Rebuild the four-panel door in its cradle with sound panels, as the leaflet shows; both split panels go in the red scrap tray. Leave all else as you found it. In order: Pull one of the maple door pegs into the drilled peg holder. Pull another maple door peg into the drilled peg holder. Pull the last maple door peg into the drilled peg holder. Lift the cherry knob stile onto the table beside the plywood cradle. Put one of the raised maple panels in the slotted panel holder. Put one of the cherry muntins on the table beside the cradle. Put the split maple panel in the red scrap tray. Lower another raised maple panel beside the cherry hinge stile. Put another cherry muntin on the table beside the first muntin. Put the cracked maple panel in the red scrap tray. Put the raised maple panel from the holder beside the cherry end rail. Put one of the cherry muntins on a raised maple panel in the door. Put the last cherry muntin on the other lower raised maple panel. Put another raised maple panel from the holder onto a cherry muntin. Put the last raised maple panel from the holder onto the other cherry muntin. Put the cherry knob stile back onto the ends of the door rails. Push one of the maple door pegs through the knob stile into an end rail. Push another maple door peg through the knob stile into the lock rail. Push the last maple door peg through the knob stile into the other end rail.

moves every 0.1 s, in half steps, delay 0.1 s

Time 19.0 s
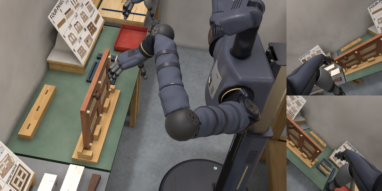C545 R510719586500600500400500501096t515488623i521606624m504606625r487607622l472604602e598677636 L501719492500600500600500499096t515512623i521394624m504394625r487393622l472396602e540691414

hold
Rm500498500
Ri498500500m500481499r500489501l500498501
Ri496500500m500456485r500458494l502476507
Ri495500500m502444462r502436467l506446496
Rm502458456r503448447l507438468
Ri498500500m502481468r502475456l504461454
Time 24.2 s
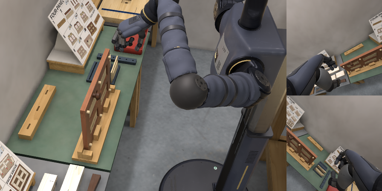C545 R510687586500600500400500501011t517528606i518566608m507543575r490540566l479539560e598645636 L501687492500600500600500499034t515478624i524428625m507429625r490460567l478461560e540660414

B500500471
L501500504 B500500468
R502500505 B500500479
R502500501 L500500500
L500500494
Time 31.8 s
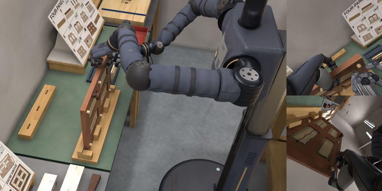C545 R480759566401499512488491401011t517528606i518566608m507543575r490540566l479539560e581736642 L472754546500600500598500482028t515475624i524432625m507432625r490460567l478461560e511692463

R484500503 Lt500497500m500504500
R489500500 Li500504500m500504500
Lt500497500i500504500m500504500
Lt500497500i500504500m499500500
Lt500497500i500502500
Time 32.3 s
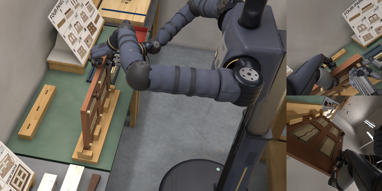C545 R477759566401499512488491401011t517528606i518566608m507543575r490540566l479539560e579737641 L472754546500600500598500482019t515470624i524437625m507437625r490460567l478461560e511692462

Lt500497500i500499500
Rt500504500i500496500 Lt500497500m500499500
Rt500505500i500495500 Lt500496500
Lt500499500i500502500m500501500
Ri500495500 Lt500494498i499506499m500504499r500500498l501500499
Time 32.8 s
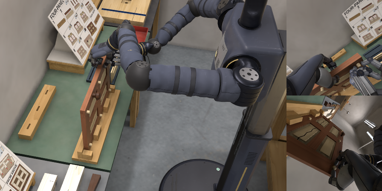C545 R477759566401499512488491401006t517532606i518562608m507543575r490540566l479539560e579737641 L472754546500600500598500482017t516467624i524435625m506435625r490460567l478461560e511692462

Ri501495500 Lt501487495i499509497m500507497r500500497l501500497
Rt500501500i501495500 Lt501485495i499509497m500508497
Rt500503500i500500499 Lt501485495i499509497r500500497l501500497
Rt500500499i500498499m500500499l500500499 Lr500500497l501500497
Rt501502498i501496498m500500497r500500498l500500498 Lt501485495
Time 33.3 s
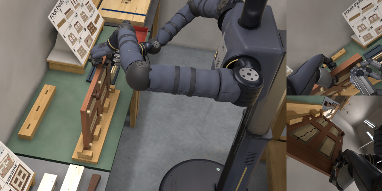C545 R477759566401499512488491401002t517534606i518559608m507543574r490540566l479539560e579737641 L472754546500600500598500483014t516467624i524437625m506437625r490460562l479461556e511692463

Rt501502498i501494498r500500497l501500497 Lr500500497l500500498
Rt501504499m500500497r500500497 Lr500500497l500500498
R506500500t500504499m500500497r500500497l501501497
R515500499i501495498m500500497r500500497 Lr500499497l500499498
R520500496m500500497r500500497l500500498
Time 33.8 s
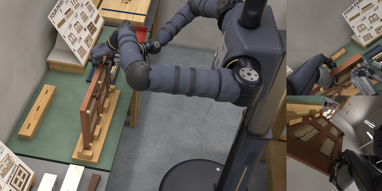C545 R478759566401499512488491401001t518534606i519557608m507543570r490540562l479540556e580737642 L472754546500600500598500482014t516467624i524438625m506437625r490460558l479460553e511692463

R525498496m500500497r500500497l500500498
R538500494
R553502493498500499500m500500497r500501497l500501498 Lr500499499l500499499
R566502498492506493500e529488514
R574506507485514488500m500500497l500501498e533486516
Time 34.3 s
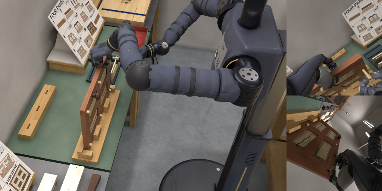C545 R488759565401501513488490401001t518534606i519557608m507544566r490540558l479541553e584736643 L472754546500600500598500482014t515467624i524437625m506437625r490459557l478459551e511692463

R566510519478518484500m500501498r499501498 Lr499498499l500499500
R550514528477520481500
R536516536477522481500
R530518540475522481500m500501499r500502499l500501499
R525518545475522481500
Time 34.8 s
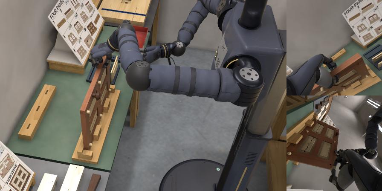C545 R503763572406521528467474409001t518534606i519557608m507544563r490541556l478541551e593732647 L472754546500600500598500482014t515467624i524437625m506437625r490457556l478458551e511692463

R520520547475522481500
R515520548475522481500
R510520550476522483500
R506522551477522481500
R504524550477522481500
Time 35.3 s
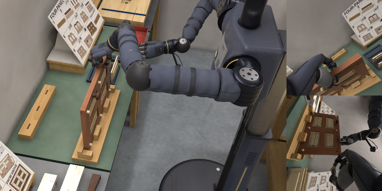C545 R508771588421547538442461428002t518534606i519557608m507545562r490543556l478542551e600726651 L472754546500600500598500482014t515467624i524437625m506437625r490457556l478458551e511692463

R504524550475520481500
R501524551475520481500
R499522552477522481500
R499524551475522481500
R497526552475522481500
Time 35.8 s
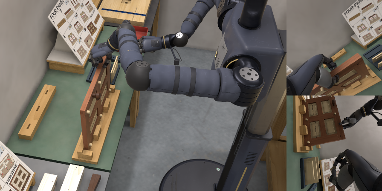C545 R509778602439569538423459452002t518534606i519557608m507545562r490543556l478542551e602719653 L472754546500600500598500482014t515467624i524437625m506437625r490457556l478458551e511692463

R495526551477522481500
R495526551477520481500
R495528551476520479500
R493530551476522479500
R491528550475522481500
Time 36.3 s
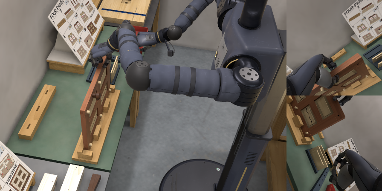C545 R509786614459586531409466475002t518534606i519557608m507545562r490543556l478542551e603714654 L472754546500600500598500482014t515467624i524437625m506437625r490457556l478458551e511692463

R491530550475520481500
R491532550477520481500
R492534548477522481500
R491538545475522481500
R491544545475520481500
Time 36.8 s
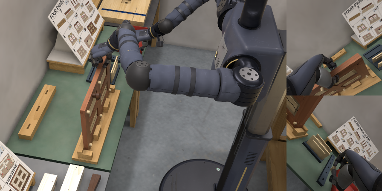C545 R507797629482598514402482504002t518534606i519557608m507545562r490543556l478542551e601714654 L472754546500600500598500482014t515467624i524437625m506437625r490457556l478458551e511692463

R491550544477520481500
R493554533484516486500e477520494
R494556523490510492500
R498546512
R501534503
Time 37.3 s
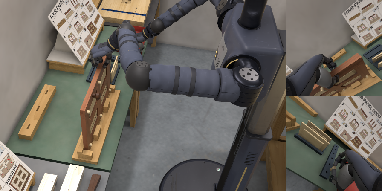C545 R506812636494600501402494517002t518534606i519557608m507545562r490543556l478542551e596720652 L472754546500600500598500482014t515467624i524437625m506437625r490457556l478458551e511692462

R500516500500500500500
Lt502485495
hold
hold
hold
R503508499
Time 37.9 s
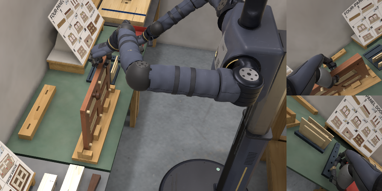C545 R506814636494600501402494517002t518534606i519557608m507545562r490543556l478542551e596721652 L472754546500600500598500482014t516467624i524437625m506437625r490457556l478458551e511692463

R503514497
R503512497
R500508500
R497506501
hold
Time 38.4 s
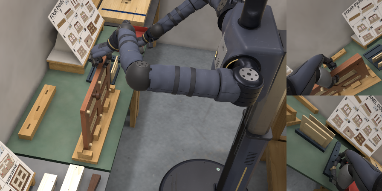C545 R506817636494600501402494517002t518534606i519557608m507545562r490543556l478542551e595723651 L472754546500600500598500482014t516467624i524437625m506437625r490457556l478458551e511692462

R500502500
R500504500
R500506500
R500504500
R500502500
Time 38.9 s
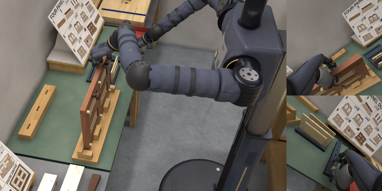C545 R506818636494600501402494517002t518534606i519557608m507545562r490543556l478542551e595724651 L472754546500600500598500482014t516467624i524437625m506437625r490457556l478458551e511692462

hold
hold
R503504499
R503508499
R501510498
R500510500
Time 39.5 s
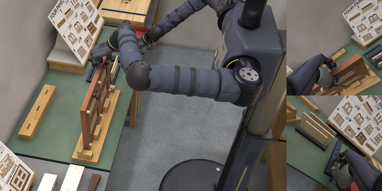C545 R506819636494600501402494517002t518534606i519557608m507545562r490543556l478542551e595725650 L472754546500600500598500482014t516467624i524437625m506437625r490457556l478458551e511692462

R500508500
R500504500t501503499i500495497
hold
hold
hold
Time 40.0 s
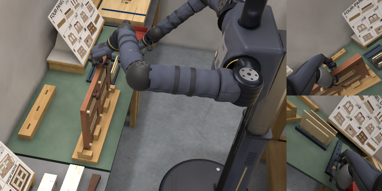C545 R506820636494600501402494517002t518534606i518557608m507545562r490543556l478542551e595726650 L472754546500600500598500482014t516467624i524437625m506437625r490457556l478458551e511692463

Rt500502499i500498498
R500498500t499500500i500500501
Rt500498500i500501500
R500494500t500497501i500502500
R500480500t500496500i499504499
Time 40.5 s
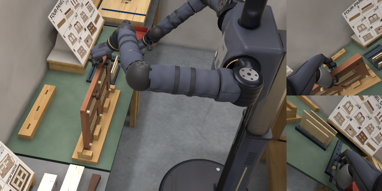C545 R506820636494600501402494517004t518533606i518558609m507545562r490543556l478542551e595726650 L472754546500600500598500482014t516467624i524437625m506437625r490457556l478458551e511692463

R501460498t500494500i499508499m500499503r500499502l500499501
R501434492504498501500t500496500m500499506r500497503l501497503
R501414484507496505500t500499500r500498506l501498506
R504412463511490510500i500501500m500500506r500499504l500499504
R507420443518484515500m500500506r500500503l500500502
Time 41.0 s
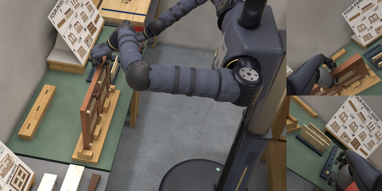C545 R506804634491599505402491515012t518527607i517566607m507544568r490540560l479540555e598718653 L472754546500600500598500482014t516467624i524437625m506437625r490457556l478458551e511692462

R506434434523480519500r500500502l500500502
R507446431524478521500r500500502
R506454428524478521500m500500501r500500502
R505458425524480521500r500500502l500500502
R504462421523480521500r500500502e486524493
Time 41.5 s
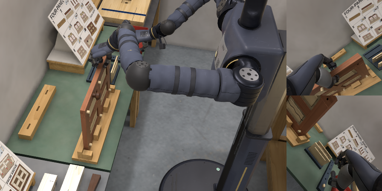C545 R507787616471593523404472492012t518528606i517566607m507544573r490540563l478540557e601714654 L472754546500600500598500482014t516467624i524437625m506437625r490457556l478458551e511692463

R506466422523480521500r500500502
R504468421524478521500l501500501
R504472421524478521500
R502472420524480521500l501499501
R501474418524480521500
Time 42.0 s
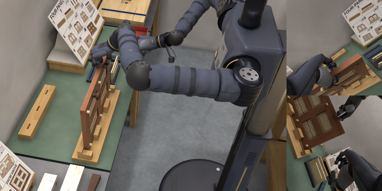C545 R507777592445576535417458463011t518528606i517566607m507544574r490540566l479539560e596727650 L472754546500600500598500482014t516467624i524437625m506437625r490457556l478458551e511692463

R499476417525480519500e471554473
R498478419525478519500e468550470
R498480421524478521500e469548468 Le497492501
R496482420524480521500
R494482420524480521500
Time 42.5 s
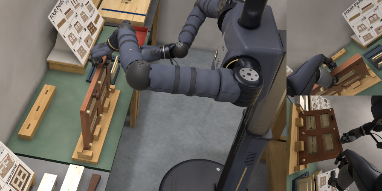C545 R505770570425554538435455438011t518528606i517566607m507544574r490540566l479539560e587741641 L472754546500600500598500482014t516467624i524437625m506437625r490457556l478458551e511691463

R492482419524478521500
R490482420524478521500
R487484421524478521500e461528461
R485486421523478521500e456522462
R481488421523478521500e456518462
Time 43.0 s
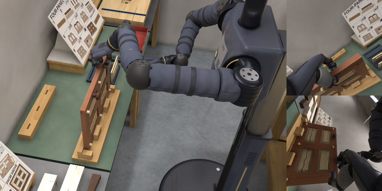C545 R502765550411532533456461419011t518528606i517566607m507544574r490540566l479539560e580750632 L472754546500600500598500482014t516467624i524437625m506437625r490457556l478458551e511691463

R476488424524478521500
R470488428525480519500 Lt503484495
R458488431525480519500
R448490435523478519500e444490466
R435492450518482515500e444482472
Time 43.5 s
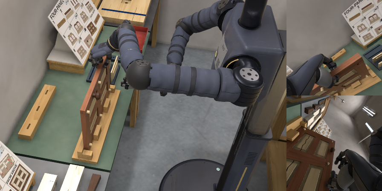C545 R492760529402507519480476405011t518528606i517566607m507544574r490540566l479539560e567753621 L472754546500600500598500482014t516466624i524437625m506437625r490457556l478458551e511691463

R424494469513488511500e452482475
R434496488e467486484
R456498499e481488493
R475500504500498500500
R488500504
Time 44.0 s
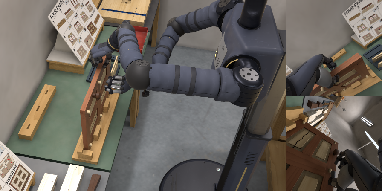C545 R476759523401499512489483402011t518528606i517566607m507544574r490540566l479539560e556749615 L472754546500600500598500482014t516466624i524437625m506437625r490457556l478458551e511691463

hold
hold
hold
R489498502
R480498504
R477498505500498500500
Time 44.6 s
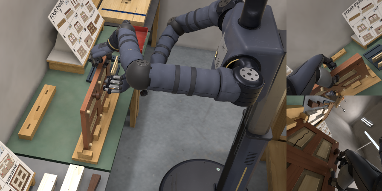C545 R474759524401499512489483402011t518528606i517566607m507544574r490540566l479539560e555749616 L472754546500600500598500482014t516466624i524437625m506437625r490457556l478458551e511691463

R478500503
R484500503
R491500501
R496500501
hold
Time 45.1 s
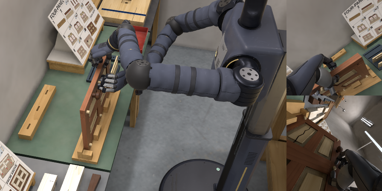C545 R469759525401499511490483402011t518528606i517566607m507544574r490540566l479539560e554748615 L472754546500600500598500482014t516466624i524437625m506437625r490457556l478458551e511691463

hold
Rt500504500i501495500
hold
Rt500504500i500495500
Ri500495500
Rt500502500i500495500
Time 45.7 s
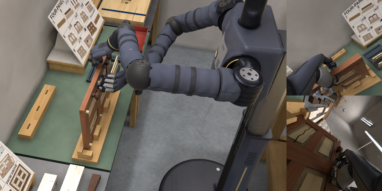C545 R469759525401499511489483402005t518532606i518561608m507544574r490540566l479539560e554748615 L472754546500600500598500482014t516466624i524437625m506437625r490457556l478458551e511691463

Ri501495500
Rt500498500i500499500
Rt500501499i500498498m500500499r500500499l500500499
Rt500503498i500497497m500500497r500500497l500500497
Ri501497498l501500497
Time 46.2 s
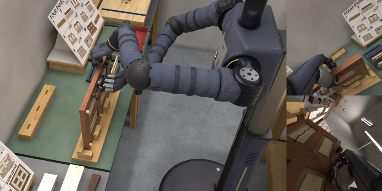C545 R469759525401499511489483402003t518532606i518558607m507544573r490540565l479539559e554748615 L472754546500600500598500482014t516466624i524437625m506437625r490457556l478458551e511691463

R502498501t501504499i501496499m500500497r500500497
R511498500m500500497r500500497l501501497
R518500498t500503499m500500497
R523500495t500504499i501495498m500500497r500500497
R532500494m500500497r500500497l500500498
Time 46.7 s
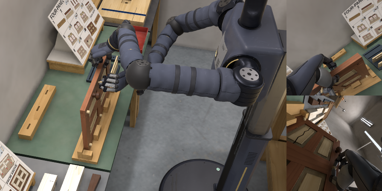C545 R472759525401499511490483402001t518534606i519558608m507544568r490540561l479540555e555748615 L472754546500600500598500482014t516466624i524437625m506437625r490457556l478458551e511691463

R547500493e513508506 Lt501485494m499506498
R563502503496504499500m500500497r500501497l500500498e523510514
R577504522490508492500e540514525
R574506543485512488500e552512533
R557508562481518483500m500501498r499501499l500501499e553506537
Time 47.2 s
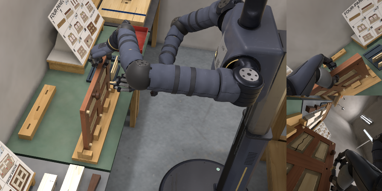C545 R489760529401505516483477404001t518534606i519557608m507544564r491541557l479540552e564751621 L472754546500600500598500482014t516466623i524437625m506437625r490457556l478458551e511691463

R538510573477520479500e550498539
R524512576476522479500e546492539
R515512579475522481500r500502499l500501499e542486538
R509512579475522481500
R504512580476522479500
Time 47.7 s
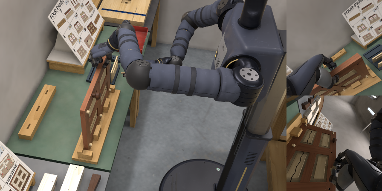C545 R496763548408527529462463415002t518534606i519557608m507545562r490543556l478541551e574750630 L472754546500600500598500482014t516466623i524437625m506437625r490457556l478458551e511691463

R502514579476522479500
R500516580477522479500
R498514580477522479500e525462536
R495516581476520479500e522456535
R493516580476520479500
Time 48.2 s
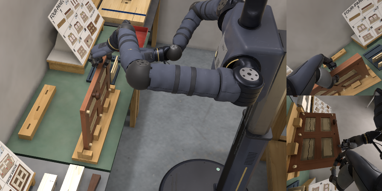C545 R497769573425554537437455437002t518534606i519557608m507545562r490543556l478542551e585739642 L472754546500600500598500482014t516466623i524437625m506437625r490457556l478458551e511691463

R491518580476522479500
R491520580476522479500
R489522581477522479500
R489522581477520479500
R487524580476520479500
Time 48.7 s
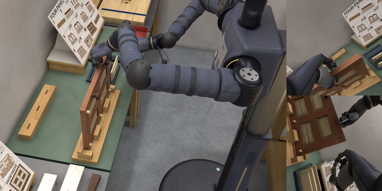C545 R495775593443574536419457460002t518534606i519557608m507545562r490543556l478542551e590731647 L472754546500600500598500482014t516466623i524437625m506437625r490457556l478458551e511691463

R487526580476522479500
R486528578475522481500
R486530578476520479500e503470510
R484532577476520479500e497474508
R485536575477520479500
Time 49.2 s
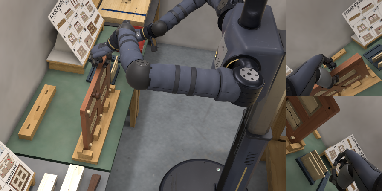C545 R493784615466591525406468486002t518534606i519557608m507545562r490543556l478542551e593722651 L472754546500600500598500482014t516466623i524437625m506437625r490457556l478458551e511691463

R486542571477520479500
R486546571476522479500
R485554567476520479500
R485566562477520481500
R489570551482516485500
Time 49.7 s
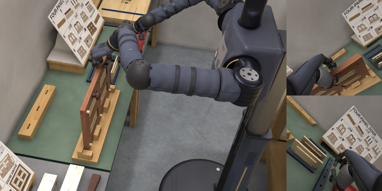C545 R489798633488599508401487510002t518534606i519557608m507545562r490543556l478542551e590720651 L472754546500600500598500482014t516466623i524437625m506437625r490457556l478458551e511691463

R493568532490510492500
R497558516497504497500
R501542504
R500524500
R501510498500500500500
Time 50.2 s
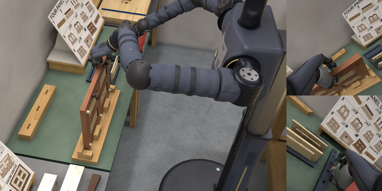C545 R488813639494600501402494517002t518534606i519557608m507545562r490543556l478542551e584728647 L472754546500600500598500482014t515466623i524437625m506437625r490457556l478458551e511691463

hold
hold
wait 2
R503508499
R503514499
R501514498t502504498
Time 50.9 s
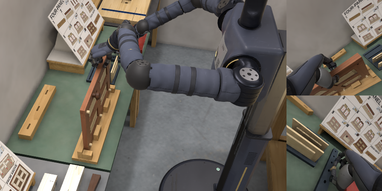C545 R488814639494600501402494517002t518534606i519557608m507545562r490543556l478542551e584728647 L472754546500600500598500482014t515466623i524437625m506437625r490457556l478458551e511691463

R498508499
R497504501
R499502502
R499502502 Lt502486496i498509497
R500504500
